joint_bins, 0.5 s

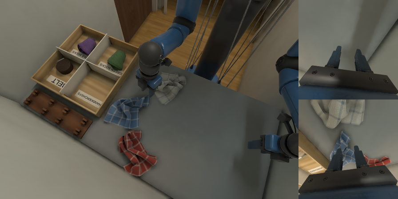R joints 8 -4 123 -2 -113 12, 409 -270 138, 11 -4 -99, 36 93 0, 34. L joints 2 9 104 6 -113 4, 477 208 116, 0 -10 -99, -6 99 -10, 41. Torso joints 696. Base. Camera 660 -139 731, -33 -17 -93, -36 93 -4

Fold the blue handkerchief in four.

104 133 121 125 126 158 94 128 128 128 128 128 128 110 128 128 128 128
